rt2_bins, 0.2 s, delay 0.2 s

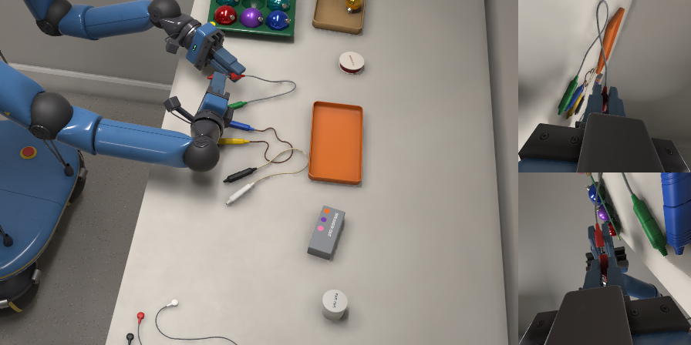R 675 15 81, -10 99 -8, -27 -11 -96, 13. L 706 66 68, 88 -43 -21, 27 9 96, 12. Camera 949 -1210 1398, -8 60 -79, 97 22 7

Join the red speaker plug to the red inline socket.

0 128 128 128 128 128 128 255 126 128 128 128 128 128 255
